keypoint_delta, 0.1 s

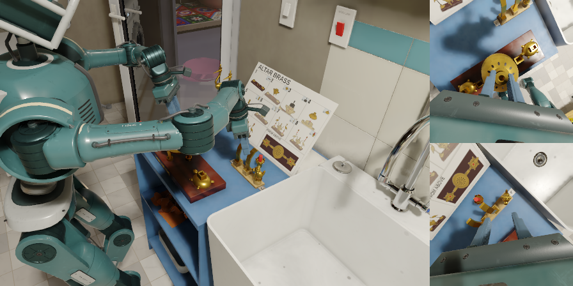R 115 635 857, 27 96 0, -4 1 -100, 45. L -118 576 951, 31 95 -7, -21 0 -98, 25. Base. Camera 786, 1 59 81, 100 -2 0

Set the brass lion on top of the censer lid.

R532520493508500487486500489 L500501500505500523495500478 B500500500
